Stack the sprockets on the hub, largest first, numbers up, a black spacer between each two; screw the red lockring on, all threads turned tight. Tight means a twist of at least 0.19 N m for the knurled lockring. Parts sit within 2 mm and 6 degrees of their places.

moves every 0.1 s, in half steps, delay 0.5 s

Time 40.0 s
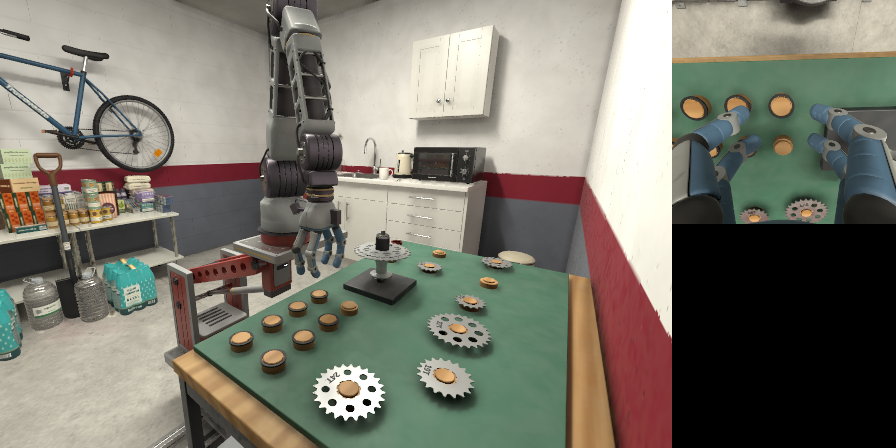C514 R489567409500600501560500580058t519458647i518532647m482532647r482468647e472422448

Rt500501500
R500506500r500494501
R500516500
R500526500
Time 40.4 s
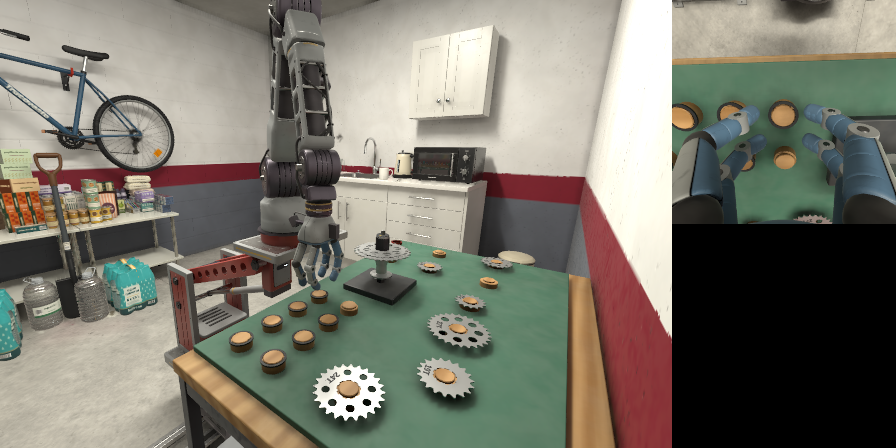C514 R489572409500600500560500580044t519469647i518529647m482528647r482472647e473424445

R499534497m500501500
R499536497
R500530500
R499518502
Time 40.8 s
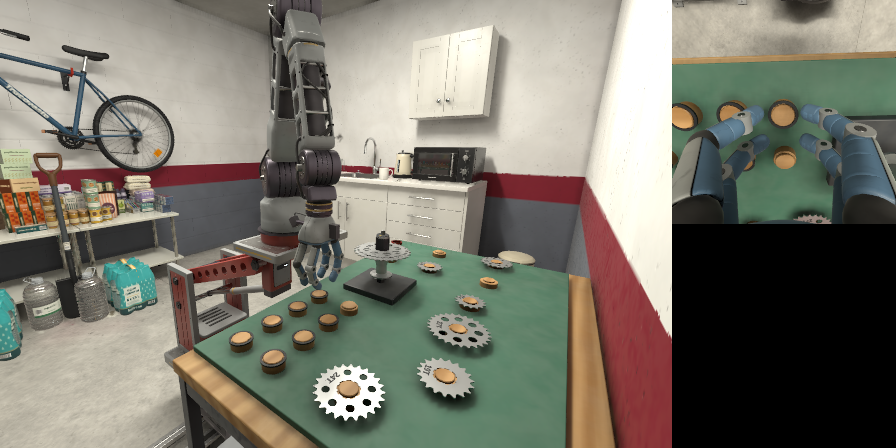C514 R489572409500600500560500580038t519472647i518526647m482526646r482474647e474424444

R500508500
hold
hold
Rt500503500i500496500m500497500r500503500
